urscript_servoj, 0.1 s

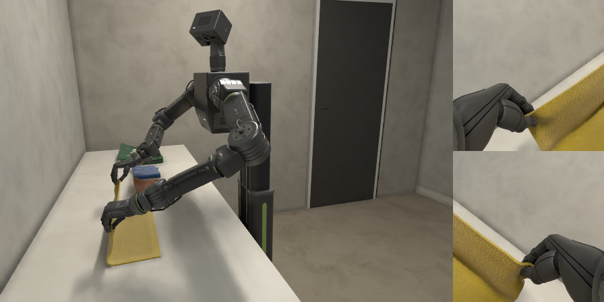R joints 48 45 -92 114 -18 -53 102, 487 -75 931, 37 26 -89, 90 13 41, 0, tips 12 34 104, 19 44 106, 3 41 106, -11 38 102, -23 40 92. L joints 3 71 -37 102 149 3 -71, 487 330 931, 35 -32 -88, -90 14 -41, 0, tips 11 -32 105, 18 -43 106, 4 -42 106, -10 -38 102, -23 -40 92. Torso joints 843. Base. Camera 391 1268 1372, -27 -93 -24, -96 28 -2
servoj([0.8297, 0.7906, -1.6032, 1.9908, -0.3201, -0.9293, 1.7743]) # right
rq_move(255) # right
set_thumb([0.012, 0.034, 0.104]) # right
set_index([0.019, 0.044, 0.106]) # right
set_middle([0.003, 0.041, 0.106]) # right
set_ring([-0.011, 0.038, 0.102]) # right
set_little([-0.023, 0.040, 0.092]) # right
servoj([0.0509, 1.2451, -0.6500, 1.7753, 2.6042, 0.0517, -1.2315]) # left
rq_move(255) # left
set_thumb([0.011, -0.032, 0.105]) # left
set_index([0.018, -0.043, 0.106]) # left
set_middle([0.004, -0.042, 0.106]) # left
set_ring([-0.010, -0.038, 0.102]) # left
set_little([-0.023, -0.040, 0.092]) # left
set_torso([0.843])
set_base([0.000, 0.000, 0.0000])

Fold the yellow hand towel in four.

servoj([0.8480, 0.7433, -1.6065, 1.8562, -0.3536, -0.8462, 1.8246]) # right
set_thumb([0.020, 0.073, 0.078]) # right
set_index([0.015, 0.019, 0.092]) # right
set_middle([0.005, 0.027, 0.097]) # right
set_ring([-0.011, 0.039, 0.103]) # right
set_little([-0.023, 0.040, 0.091]) # right
servoj([0.2048, 1.1583, -0.7566, 1.6425, 2.5948, 0.0053, -1.2517]) # left
set_thumb([0.019, -0.074, 0.078]) # left
set_index([0.015, -0.020, 0.093]) # left
set_middle([0.004, -0.028, 0.098]) # left
set_ring([-0.010, -0.039, 0.102]) # left
